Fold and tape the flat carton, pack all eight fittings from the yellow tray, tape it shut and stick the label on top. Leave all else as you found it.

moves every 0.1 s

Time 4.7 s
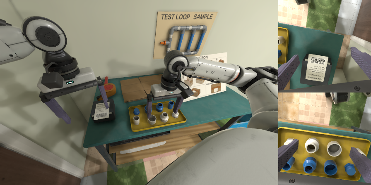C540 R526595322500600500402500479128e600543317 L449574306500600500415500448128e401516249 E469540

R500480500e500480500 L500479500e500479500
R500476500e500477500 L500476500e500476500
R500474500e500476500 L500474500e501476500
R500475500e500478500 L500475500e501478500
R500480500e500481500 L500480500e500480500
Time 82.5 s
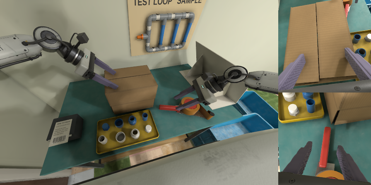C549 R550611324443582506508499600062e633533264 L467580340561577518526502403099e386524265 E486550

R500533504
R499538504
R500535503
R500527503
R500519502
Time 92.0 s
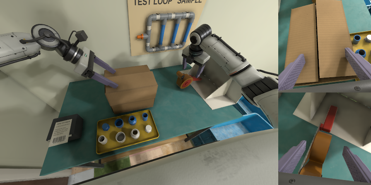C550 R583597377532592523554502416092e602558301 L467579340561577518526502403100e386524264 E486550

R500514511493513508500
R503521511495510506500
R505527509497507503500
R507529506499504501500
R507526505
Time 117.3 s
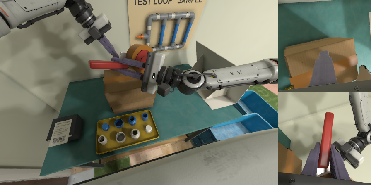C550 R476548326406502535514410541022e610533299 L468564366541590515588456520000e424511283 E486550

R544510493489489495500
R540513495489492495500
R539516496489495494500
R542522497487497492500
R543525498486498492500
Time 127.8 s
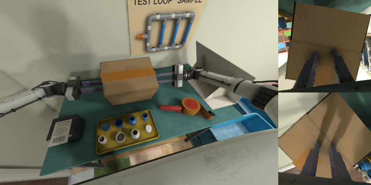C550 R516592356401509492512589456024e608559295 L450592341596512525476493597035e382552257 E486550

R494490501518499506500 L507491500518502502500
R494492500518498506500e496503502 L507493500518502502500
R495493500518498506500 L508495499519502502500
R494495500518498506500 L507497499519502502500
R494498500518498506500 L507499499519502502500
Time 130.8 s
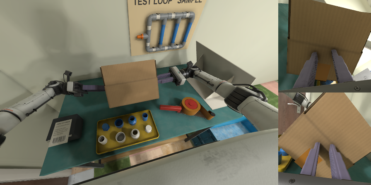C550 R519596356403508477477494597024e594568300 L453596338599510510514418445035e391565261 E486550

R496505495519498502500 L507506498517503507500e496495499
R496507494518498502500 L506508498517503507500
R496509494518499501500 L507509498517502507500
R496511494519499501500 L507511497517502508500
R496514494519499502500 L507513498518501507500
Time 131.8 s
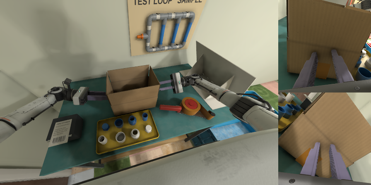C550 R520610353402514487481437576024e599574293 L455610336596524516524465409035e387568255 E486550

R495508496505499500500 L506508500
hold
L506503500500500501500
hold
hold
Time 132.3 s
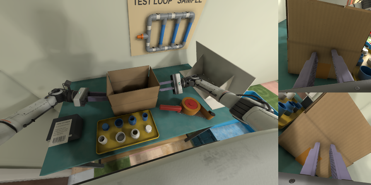C550 R520611354402514488482435574025e599575293 L455611336596523517524468408035e387569254 E486550

R507503498499499499527 L493503497
R519502499499500497500 L482503494
R521495497497503492500 L483501496
R513490489494504487500 L493500498
R508489484492505485500 L498500500
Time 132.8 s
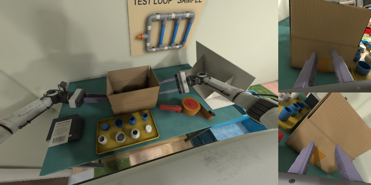C550 R527609350404527491476443579052e608569288 L449612334596524517524468408035e386568252 E486550

R506490483492506485500 L498500500
R506489483492506485500
R506489483492506485500
R506488483492506485500
R507488482492506485500
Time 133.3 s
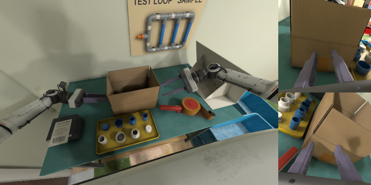C550 R531603341415553496473464589052e623553280 L449612334596524517524468408035e386568252 E486550

R507488483493506486500
R506489483492506486500
R506489482492506485500
R506490482492507485500 L499500500
R504491482492508486500
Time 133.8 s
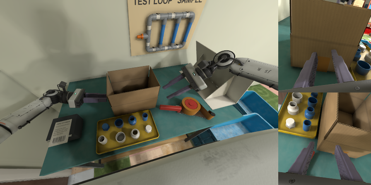C550 R534597331433574497478484596052e627543276 L449612334596524517524468408035e386568252 E486550

R502491482492508486500
R501493482492508486500
R499494482492509487500
R496496482493511488500
R492499482494512488500
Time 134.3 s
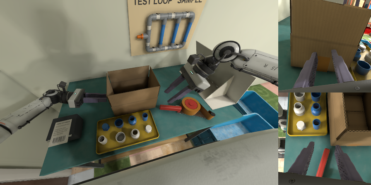C550 R534593321453588497494500600052e626542278 L449612334596524517524468408035e386568252 E486550

R488503483495513489500e490502517
R482507484496515491500
R476513487497516494500
R471518488499517496500
R467521490501518497500
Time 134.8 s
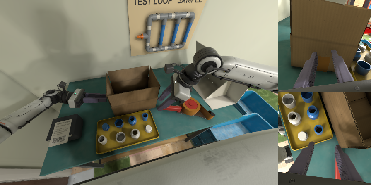C550 R521600313466594505524504597052e618546289 L449612334596524517524468408035e386568252 E486550

R464523491502518498500
R464524492502518499500
R467522492503517499500
R479513495502510500500
hold
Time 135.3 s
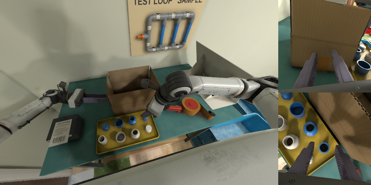C550 R506610310470594517548500588052e601558302 L449612334596524517524468408035e386568252 E486550

hold
hold
R501513500
R502526500
R502530500
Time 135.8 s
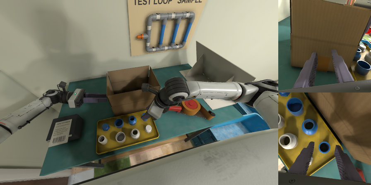C550 R507617310470594516548500588052e601560300 L449612334596524517524468408035e386568252 E486550

R501526500
R501520500
R501514500
R500508500
hold
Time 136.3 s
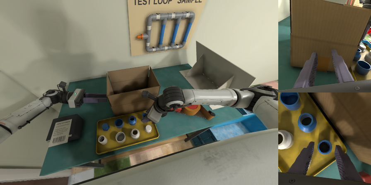C550 R507626310470594516548500588052e602564297 L449612334596524517524468408035e386568252 E486550

hold
R500499500500500500460
R500499500500500500460
R500500500500500500460
hold
R500500500500500500467
hold
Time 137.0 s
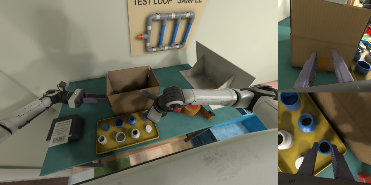C550 R507626310470594516548500588032e602564297 L449612334596524517524468408035e386568252 E486550

R500497500
R500483500e499490505
R500467500500501500500
R500460501499503500500
R500458502498505501500
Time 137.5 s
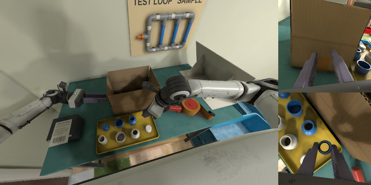C550 R507611310470594517550501586032e602559300 L449612334596524517524468408035e386568252 E486550

R499453504498509502500
R498449505497512503500
R497448506496514503500
R497449508496515503500
R496450514498516502500e486474515
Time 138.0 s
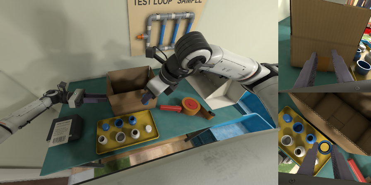C550 R505583314469593519570509571032e597549307 L449612334596524517524468408035e386568252 E486550

R495453520499517501500
R494461529500517498500 L500500500
R493472538502517495500e475466515
R493484545504516492500e474460511
R493493550505514489500e471463509
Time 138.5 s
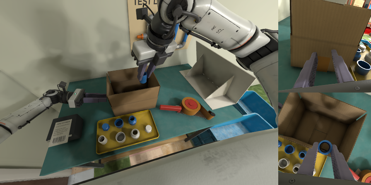C550 R502568330482594528588502548032e584531314 L449612334596524517524468408035e386568252 E486550

R492501553506513488500e467472508
R492507553507512488500e463483507
R494518547506510489500
R495530539505508491500
R497542524504504495500
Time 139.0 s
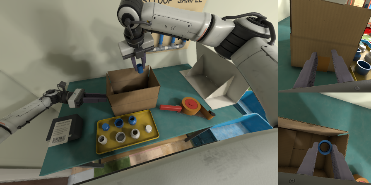C550 R498576357511592537594478526032e565524318 L449611334596524517524468409035e386568252 E486550

R499551510502501498500
R500555503
R500555500
R500554499
R500553500
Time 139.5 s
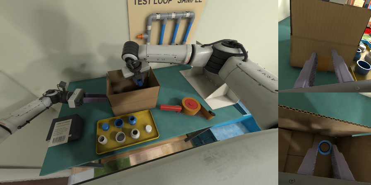C550 R498605359512592538594477526032e564537319 L449611334596524517524468408035e386568252 E486550

R500548500
R500540500
R499530499
R499522499
R500511500
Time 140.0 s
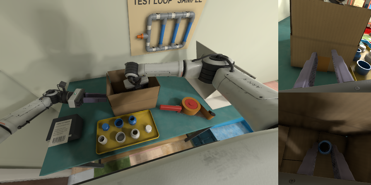C550 R498623359512592538594477526032e562547317 L449611334596524517524468408035e386568252 E486550

hold
hold
R500500500
R500500500500500500511
hold
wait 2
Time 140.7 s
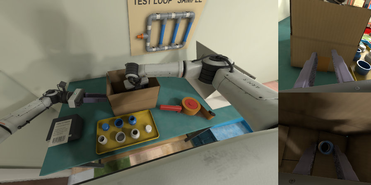C550 R498623359511592538594477526043e563548317 L449611334596524517524468408035e386568252 E486550

R500498500
R500489500
R500476500
R500463500
R500453500
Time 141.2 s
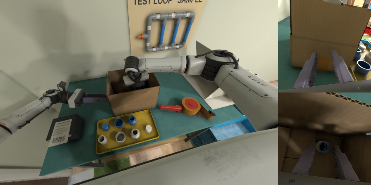C550 R498614359511592538594478526043e564543318 L449611334596524517524468408035e386568252 E486550

R500449500
R500448500e500471502
R500448499
R500449496499500501508
R499457483497499504500
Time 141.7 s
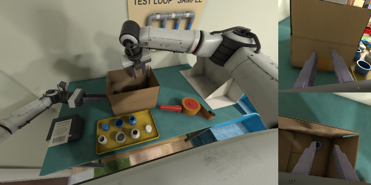C550 R498585358510592538594479527043e565529318 L449612334596524517524468408035e386568252 E486550

R497466468495498506500
R496479456492498509500
R495489449490497511500
R495497446490497511500
R493501445491497511500
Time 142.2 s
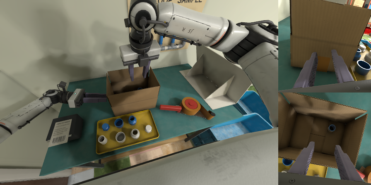C550 R496574334492596525594499533051e574527317 L449612334596524517524468408035e386568252 E486550

R492508446492496509500
R492517450494496507500
R491530459498496505500
R491540469502496502500
R491546479504497498500
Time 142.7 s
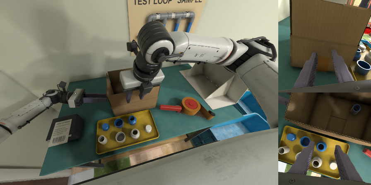C550 R492586310480596519591511540051e576536317 L449611334596524517524468408035e386568252 E486550

R491548487507498496500
R491549491508497496500
R493546492508497496500e478519501
R496528495
R498509498
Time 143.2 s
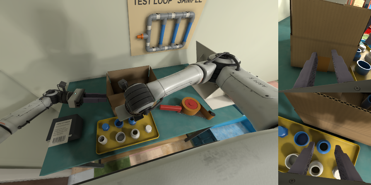C550 R488609305485594530590500544051e565546317 L449612334596524517524468408035e386568252 E486550

R500501500500500500500
hold
R500502500
R500513500
R501524500
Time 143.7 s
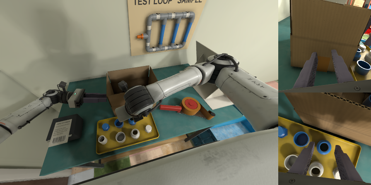C550 R488612305485594531590500544051e565548317 L449612334596524517524468408035e386568252 E486550

R502528500
R502526500
R501521500
R500514500
R500507500
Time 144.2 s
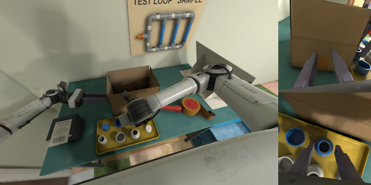C550 R488624305485594530590500544051e566555315 L449612334596524517524468408035e386568252 E486550

R500502500
hold
R500500500500500500460
R500500500500500500460
R500500500500500500460
hold
R500500500500500500460
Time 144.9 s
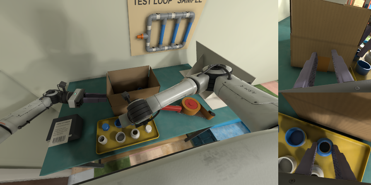C550 R488625305485594531590500544033e566555315 L449612334596524517524468408035e386568252 E486550

R501502500500500500467
R500499500
R500485500
R500467500e499481505
R500459500499502501500e499477505
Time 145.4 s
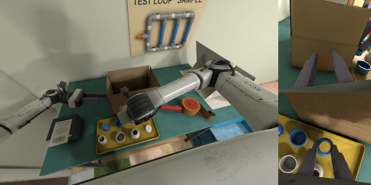C550 R488615305485594531590500544032e566551316 L449612334596524517524468408035e386568252 E486550

R500456501498503501500e500478504
R501453502496505502500e503477503
R501449503494507503500e508474503
R501447503493507504500
R500448504494507504500
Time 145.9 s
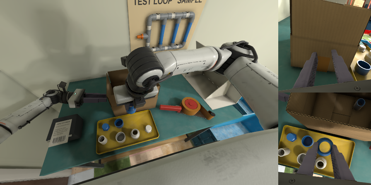C550 R489588306482596523594509533032e569538318 L449612334596524517524468408035e386568252 E486550

R499450510495508503500
R499453519496507502500
R498462532498505501500
R497473543501503499500
R496485550503502498500
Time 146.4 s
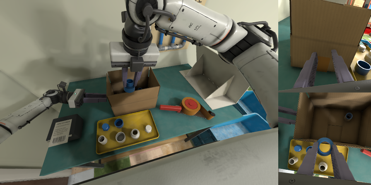C550 R487567322483596521596512523032e570527318 L449612334596524517524468408035e386568252 E486550

R496495554506500496500
R497503555507499496500
R496508554507499496500
R497518550507499496500
R497529542506498496500
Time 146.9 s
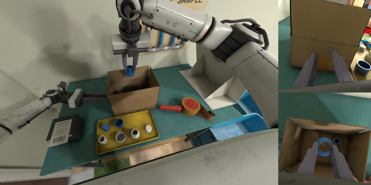C550 R485572350490595530597502525032e564527318 L449612334596524517525468408035e386568252 E486550

R498542526504499498500
R499551511503500499500
R500555503
R500555500
R500554499
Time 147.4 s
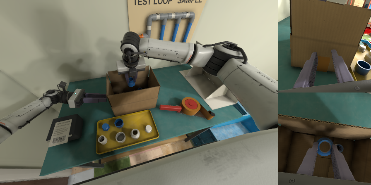C550 R485600355492594533597499526032e564540318 L449612334596524517525468408035e386568252 E486550

R500553499
R500548500
R500541500
R500531500
R500522499
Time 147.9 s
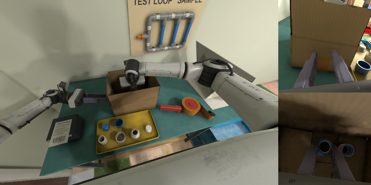C550 R485622355492594533597499526032e564551317 L449612334596524517524468408035e386568252 E486550

R500511499
hold
R500500500
hold
R500500500500500500511
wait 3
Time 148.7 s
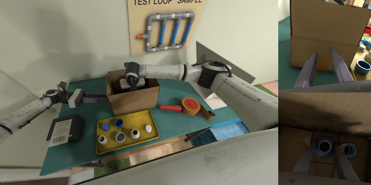C550 R485624355492594533597500526043e564553316 L449612334596524517524468408035e386568252 E486550

R500498500
R500488500
R500476500e502486503
R500464500e503479504
R500455501
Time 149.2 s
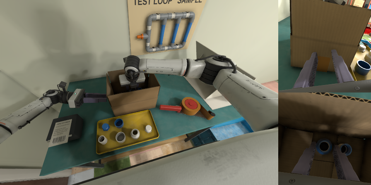C550 R485614355491594533597500526043e564547317 L449612334596524517524468408035e386568252 E486550

R500450500
R500449500
R500449500
R499450497500499500523
R498455486499496501500
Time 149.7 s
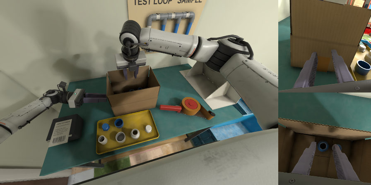C550 R485586354491594533596500527043e564534319 L449612334596524517524468408035e386568252 E486550

R497462473499494502500
R497475461500492503500
R495487452500490503500
R495493449499489503500
R494496449499488503500
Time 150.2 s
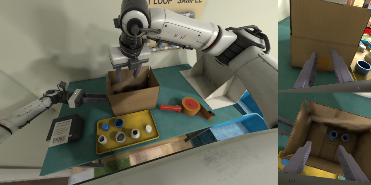C550 R483573333481593531591505542066e568530318 L449612334596524517524468408035e386568252 E486550

R493500448499488503500
R492506449499488502500
R490516453499489501500
R488527459499490500500
R487537470500491499500
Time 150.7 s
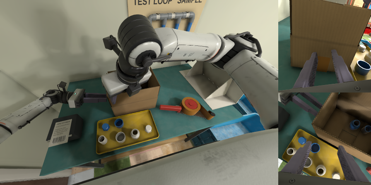C550 R479578309472592526580508559066e565534319 L449612334596524517524468408035e386568252 E486550

R486544481500493497500e483519501
R486548490500495496500e482518500
R487549495501496496500
R488549497501496497500
R489545497501496497500
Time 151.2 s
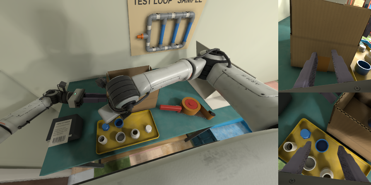C550 R471605301475594524573502568066e555545318 L449612334596524517524468408035e386568252 E486550

R493528498
R497509499
hold
hold
R501513501
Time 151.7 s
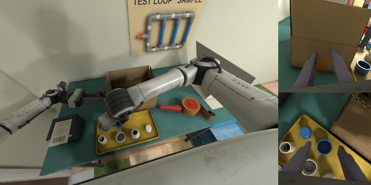C550 R469613300476594524572500570066e552549317 L449612334596524517524468408035e386568252 E486550

R501526501
R502529500
R501526499
R501521499
R500514500
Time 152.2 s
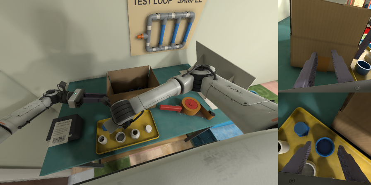C550 R470626300477594524572500570066e554556315 L449612334596524517524468408035e386568252 E486550

R500507500
hold
R500500500
R500500500501500500460
R500500500501500500460
